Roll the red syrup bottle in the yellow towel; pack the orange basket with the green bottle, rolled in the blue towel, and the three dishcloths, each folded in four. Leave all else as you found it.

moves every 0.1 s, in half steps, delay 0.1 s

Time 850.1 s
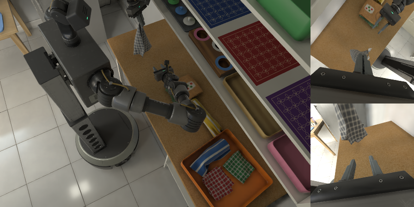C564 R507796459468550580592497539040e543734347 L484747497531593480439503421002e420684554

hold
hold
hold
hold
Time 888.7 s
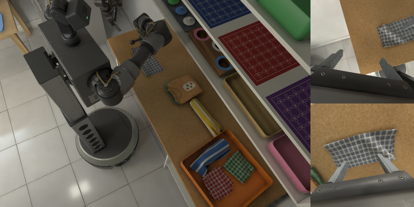C564 R488812497503600502453500588088e506711447 L444794546542590509498511401110e365711570

hold
hold
hold
hold
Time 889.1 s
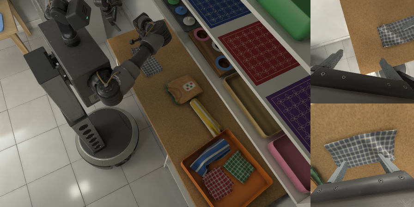C564 R488813497503600502452500588091e506711447 L444794546542590509498511401110e365711570

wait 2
R503500500
L501500498
R503500500
hold
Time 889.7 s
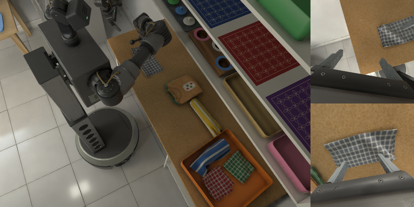C564 R488813497503600502452500588091e506711447 L444794546542590509498511401110e365711570

hold
hold
R497508500
R497516500
R496526502
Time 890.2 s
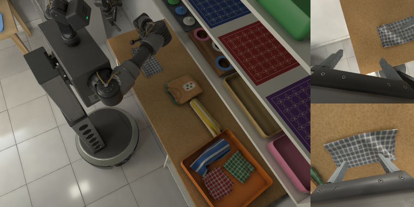C564 R488814497503600502452500588091e506712447 L444794546542590509498511401110e365711570

R498532503500502503500e500534503
R496542505e500552500
R499546502
R498544499
